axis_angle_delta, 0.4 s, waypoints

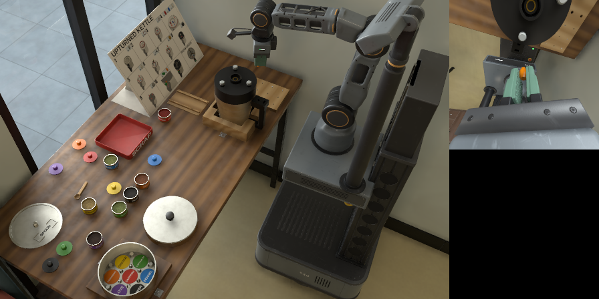R 359 15 329, 0 0 -100, 40 -92 0, 11. Base. Camera -59 1211 1420, 26 -57 -78, -91 -42 0

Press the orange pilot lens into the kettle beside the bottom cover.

position: -1.5 1.4 -9.9; rotation: 0.01 0.02 -1.00 17.4; gripper: 0.0
base: 0.0 0.0 0.0
